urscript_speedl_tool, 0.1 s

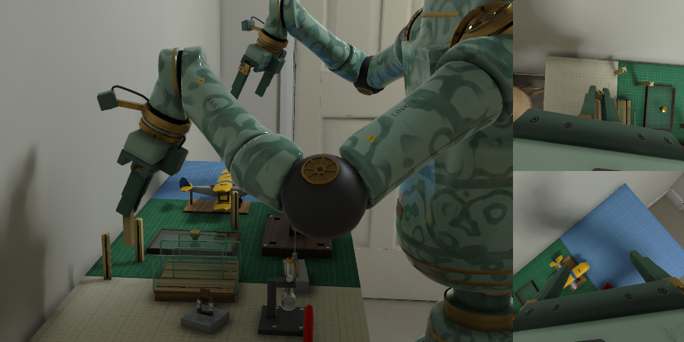R -19 194 1491, -40 89 23, 51 1 86, 110. L -183 279 885, -42 90 9, 24 1 97, 11. Base. Camera 429, 0 25 97, 100 -1 0

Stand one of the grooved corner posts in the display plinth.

speedl(in_tool([0.000, 0.000, 0.000, 0.00, 0.00, 0.00]), a=5) # right
rq_move(0) # right
speedl(in_tool([-0.038, 0.127, -0.071, -0.30, -0.02, 0.62]), a=5) # left
rq_move(255) # left
set_base([0.000, 0.000, 0.00])
